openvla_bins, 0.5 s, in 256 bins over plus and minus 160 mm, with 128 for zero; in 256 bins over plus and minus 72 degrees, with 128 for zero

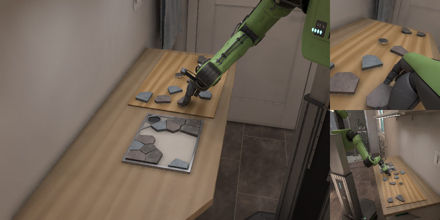R 81 -43 1399, -41 71 57, 23 -52 82, 29, tips 15 16 124, 15 77 125, 6 44 66, -10 41 58. Base. Camera 732, 1 -85 -53

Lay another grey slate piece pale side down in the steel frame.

113 111 108 130 112 119 37 128 128 128 128 128 128 128 129 127 128 129 128 128 128 128
